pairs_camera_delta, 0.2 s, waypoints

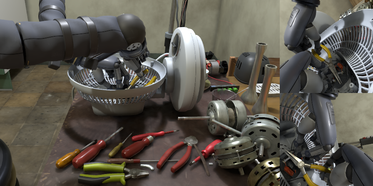R 3 -51 760, 40 63 66, -36 -55 75, 0, tips 16 38 124, 16 57 125, 7 45 63, -10 43 56, -22 42 51. L -62 -7 777, 37 80 47, -93 34 16, 0, tips 14 -40 122, 23 -48 125, 6 -57 125, -10 -41 60, -22 -40 54. Camera 396, 2 -89 -45

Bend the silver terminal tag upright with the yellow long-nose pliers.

R: position x=+2 y=+1 z=+0 rotation rx=+0.0 ry=+0.0 rz=+0.2 thumb thumb_x=+1 thumb_y=+17 thumb_z=-6 index index_x=+3 index_y=-16 index_z=-6 middle middle_x=+0 middle_y=+0 middle_z=+0 ring ring_x=+0 ring_y=+0 ring_z=+0 little little_x=+0 little_y=+0 little_z=+0 | L: position x=-1 y=+12 z=+8 rotation rx=+0.1 ry=-0.6 rz=+1.0 thumb thumb_x=+2 thumb_y=-2 thumb_z=+0 index index_x=+0 index_y=+2 index_z=-1 middle middle_x=+0 middle_y=+6 middle_z=-1 ring ring_x=+0 ring_y=+0 ring_z=+0 little little_x=+0 little_y=+0 little_z=+0
